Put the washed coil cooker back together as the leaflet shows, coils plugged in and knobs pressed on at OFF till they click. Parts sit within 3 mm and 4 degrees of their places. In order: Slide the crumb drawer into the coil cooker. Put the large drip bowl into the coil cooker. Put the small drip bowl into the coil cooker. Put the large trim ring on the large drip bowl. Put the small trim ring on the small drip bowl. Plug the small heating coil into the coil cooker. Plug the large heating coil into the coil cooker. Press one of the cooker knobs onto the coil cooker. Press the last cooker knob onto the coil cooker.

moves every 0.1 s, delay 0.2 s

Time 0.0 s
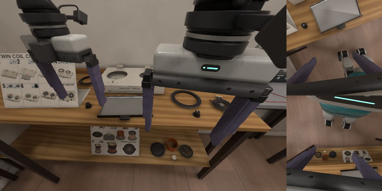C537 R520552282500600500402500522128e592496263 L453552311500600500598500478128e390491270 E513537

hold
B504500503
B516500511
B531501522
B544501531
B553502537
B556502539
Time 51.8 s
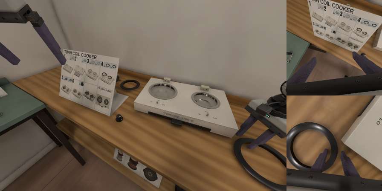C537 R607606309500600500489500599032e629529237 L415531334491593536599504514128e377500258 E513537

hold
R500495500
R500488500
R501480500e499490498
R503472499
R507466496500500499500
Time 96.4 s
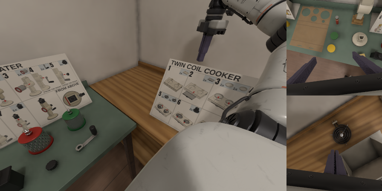C537 R574548388500600501517501402002e593509321 L365531204464593510536504593128e414500134 E452537

R502500500 L500499502 B500500441
B500500442
L500500500 B501500450
B501500465
R499500500 L500501499 B500500484
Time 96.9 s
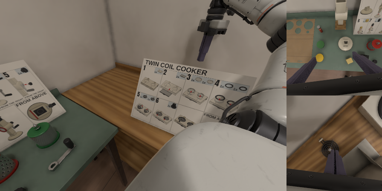C537 R574548388500600501517501402002e593509320 L365530204464593510536504593128e414500134 E452537

R498500500 L500500498
L500500498
R499500500
hold
hold
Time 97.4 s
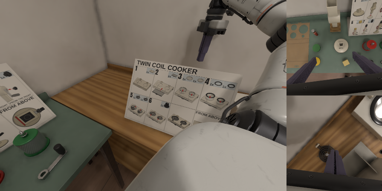C537 R574548388500600501517501402002e593509321 L366531204464593510536504593128e414500134 E452537

hold
hold
R490509507500501500500e494494502
R479518515500503501500e486488506
R473525521500514501500e480489511
R470529524500526501500e477495515
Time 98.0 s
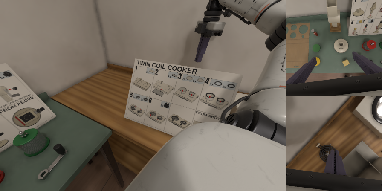C537 R569552391500600500515500401002e590507322 L366531204464593510536504593128e414500134 E452537

R472531526500533501500
R475532529500535501500
R479534531500529500500
R484534531501521500500
R490530523501512500500
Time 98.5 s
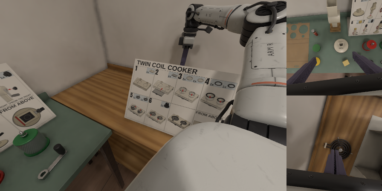C537 R556569405500600499462499408002e573506333 L366531204464593510536504593128e414500134 E452537

R495522512
R498512505
hold
hold
hold
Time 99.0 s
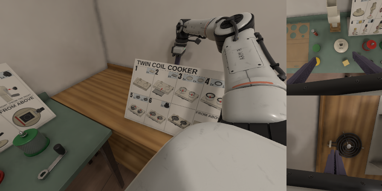C537 R553578411500600500452500412002e566511338 L366531204464593510536504593128e414500134 E452537

hold
R500500500e495494499
Re490490499
Re489490499
Re489491499
Re489492499
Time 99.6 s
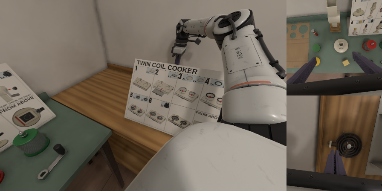C537 R553578411500600500452500412002e563508337 L366531204464593510536504593128e414500134 E452537

Re489493500
hold
hold
hold
R500511500
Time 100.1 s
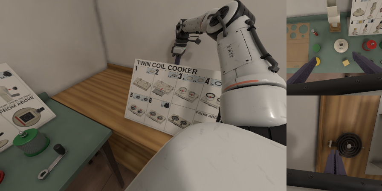C537 R553578411500600500452500412002e559505337 L366531204464593510536504593128e414500134 E452537

R499522500
R499527500500499500500
R499527501
R500526500500499500500
R500525500
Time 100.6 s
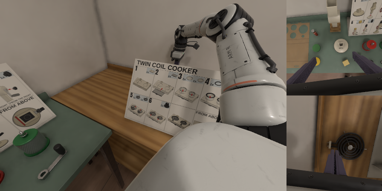C537 R552588411500600500453500412002e559508338 L366531204464593510536504593128e414500134 E452537

R499523500
R500521500
R500517501
R500514500
R500511500
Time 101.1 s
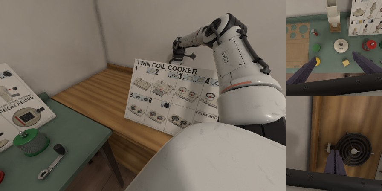C537 R552601411500600500454500411002e559513340 L366531204464593510536504593128e414500134 E452537

R500507500
R500503501
hold
R500500500
hold
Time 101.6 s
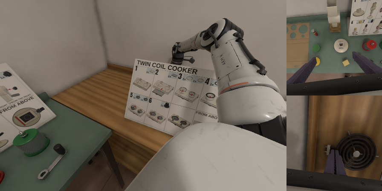C537 R552605412500600500453500411002e559514340 L366531204464593510536504593128e414500134 E452537

R500500500500500500512
hold
hold
hold
R500499500500500500506
R500492500
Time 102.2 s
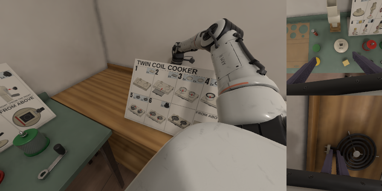C537 R552605412500600500453500411011e559514340 L366531204464593510536504593128e414500134 E452537

R500483500
R500473497
R503466493
R507460487500499500500
R512457481
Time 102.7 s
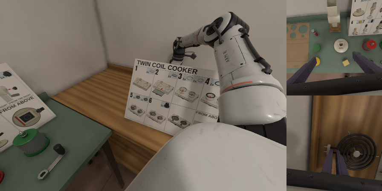C537 R553594410500600500453500411010e561508338 L366531204464593510536504593128e414500134 E452537

R518458476499499500500
R524462474
R530467475499499500500
R535470476499498500500
R539475478
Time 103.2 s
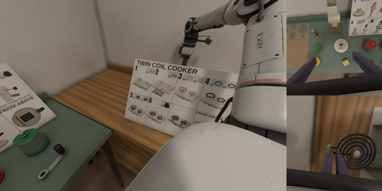C537 R564573399500600501455501411010e573493324 L366531204464593510536504593128e414500134 E452537

R542480479499499499500
R545486479498498499500
R546489480
R546493478499499500500
R546497476499498500500
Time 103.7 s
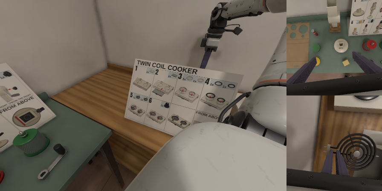C537 R587564387500600500458500409010e585490312 L366531204464593510536504593128e414500134 E452537

R545500474
R543503473499499499500
R541505471499498499500
R540507470
R540509469499499500500
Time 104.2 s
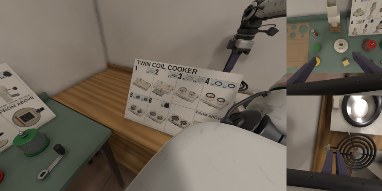C537 R612565373500600501461500408010e595490300 L366531204464593510536504593128e414500134 E452537

R539510469
R538512468499499499500
R538513469499499499500
R537516470499499500500
R535518473499499500500
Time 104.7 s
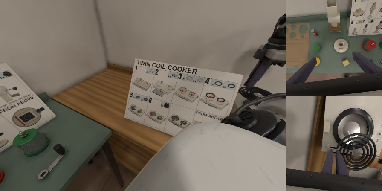C537 R633571356500600501463501407010e603493288 L366531204464593510536504593128e414500134 E452537

R527518482
R518515492
R508508498
hold
hold
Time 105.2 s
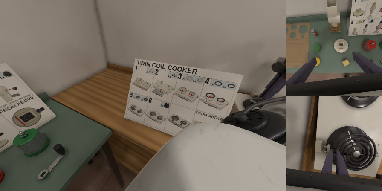C537 R646580348500600500464500407010e608499284 L366530204464593510536504593128e414500134 E452537

hold
R500499500
hold
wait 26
R500505501
R500511502
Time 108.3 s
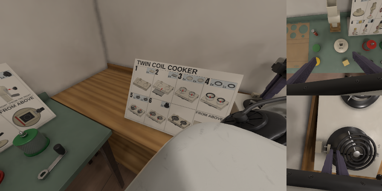C537 R646580348500600500464500407010e608499285 L366531204464593510536504593128e414500134 E452537

R501511503
R501508503
R502504504
R502501505
R502500505
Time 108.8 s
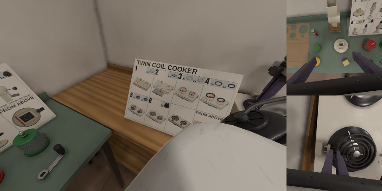C537 R647585350500600500464500407010e609501287 L366531204464593510536504593128e414500134 E452537

R502499505
hold
hold
hold
hold
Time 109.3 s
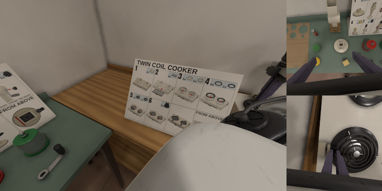C537 R647585352500600500464500407010e609503289 L366530204464593510536504593128e414500134 E452537

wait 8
R501498503
R503498506
R503498507
R503498507
R504498508
R504499509
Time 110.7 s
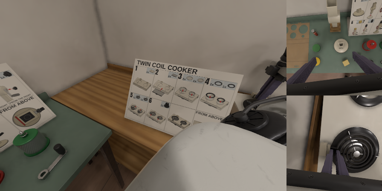C537 R648585354499600498464498407010e609504293 L366531204464593510536504593128e414500134 E452537

hold
hold
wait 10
R502499504
R501499501
R500499499
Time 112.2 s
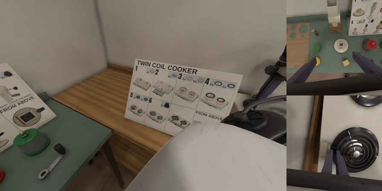C537 R648585354499600498464498407010e609504293 L366531204464593510536504593128e414500134 E452537

R499498497
hold
hold
hold
R499499498500500500494
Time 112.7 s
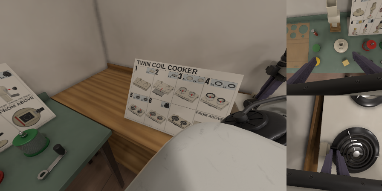C537 R648585353500600499464500407012e609503291 L366530204464593510536504593128e414500134 E452537

hold
hold
hold
hold
hold
R500495500
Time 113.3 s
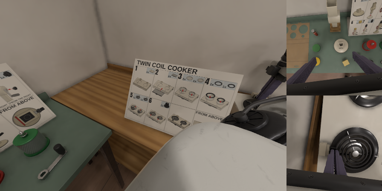C537 R648585353500600500464500407003e609503291 L366531204464593510536504593128e414500134 E452537

R500486500
R496477499e497493495
R488472499
R476474498
R461481497
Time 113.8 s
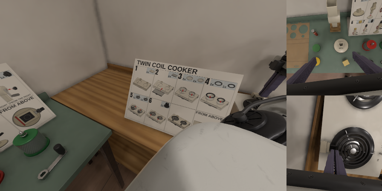C537 R646576353500600500464500407003e607499289 L366530204464593510536504593128e414500134 E452537

R451487496
R447490496e490481481
R453492497e503499480
R466495498e512512483
R480497499e511512490
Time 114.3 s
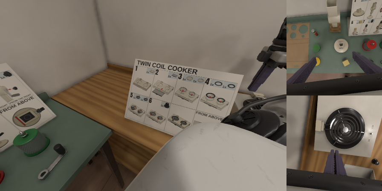C537 R621568351501600500464500407003e603490279 L366531204464593510536504593128e414500134 E452537

R492499499
R498500500
hold
hold
B500500498
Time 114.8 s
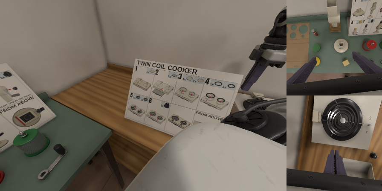C537 R616568350500600500464500407003e605492276 L366531204464593510536504593128e414500134 E452537

B499500492
B498500482
B498500473
R501500499 L500500501 B497500464
B496500456
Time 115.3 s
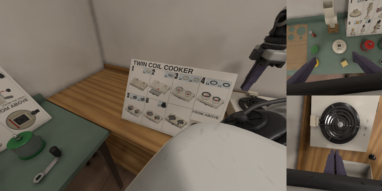C537 R616568350500600499464500407003e605493277 L366531204464593510536504593128e414500134 E452537

R501500499 B496500448
L501499500 B495500441
B494501435
R501500500 B494501430
R501500499 L500500500 B494500426
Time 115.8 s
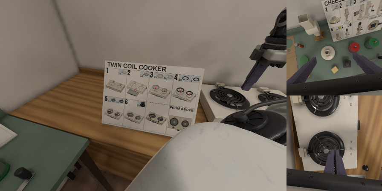C537 R616568350500600499464500407003e605493276 L366531204464593510536504593128e414500134 E452537

B494500423
L500500501 B493501420
B493501419
B493500420
B493500422
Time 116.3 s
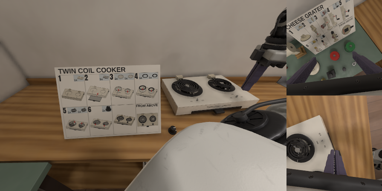C537 R616568350500600500464500407003e605493276 L366531205464593509536504593128e414500134 E452537

B494501424
B494501428
B494500432
B495500438
B495500444
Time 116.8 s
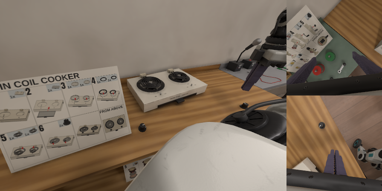C537 R616568350500600500464500407003e606493276 L366531205464593509536504593128e414500134 E452537

B496500451
R499499500 L500500499 B497500459
L500500499 B497500468
R499500501 B498500477
L500500499 B499500486
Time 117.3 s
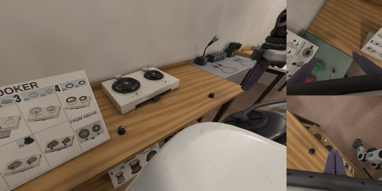C537 R616568350500600500464500407003e605493276 L366531204464593509536504593128e414500134 E452537

R499500501 L500500499
hold
hold
hold
R499501502500499500540
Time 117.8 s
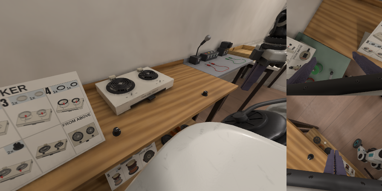C537 R616568350500600500464500407003e605493276 L366531204464593510536504593128e414500134 E452537

R496507514500493500540e508513512
R492513529500485500540e511522525
R488518541500475500540e506523537
R486520546500468500522e501523544
R485521547500463500500e496522546
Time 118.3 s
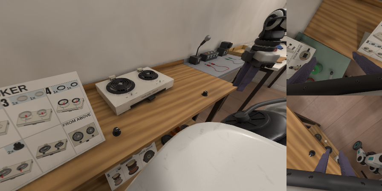C537 R612572361500600499486499401043e608500287 L366531204464593510536504593128e414500134 E452537

R485522548501461500500e491522546
R486524548501464500500
R487525545501468500500
R491524531502478499500
R495521517502489499500
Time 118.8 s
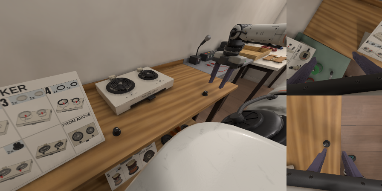C537 R604585387499600498551499414055e603514313 L366531204464593510536504593128e414500134 E452537

R499511507
R500503503501499500500
R500500501
hold
R500502500
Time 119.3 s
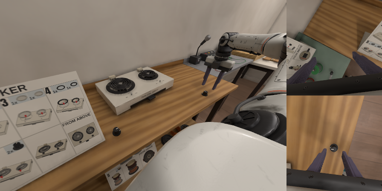C537 R603591391500600500560500420055e601518316 L366531204464593510536504593128e414500134 E452537

R500513500500497500500
R499525500500493500500
R499527501500494500500
R500522501
R500516500
R500511500
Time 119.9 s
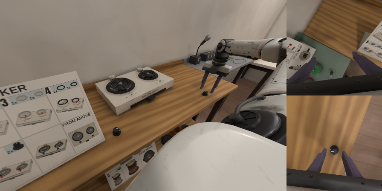C537 R603600391500600500565500424055e601521317 L366530204464593510536504593128e414500134 E452537

R500505500
hold
hold
R500500500500499500460
R500500500500499500460
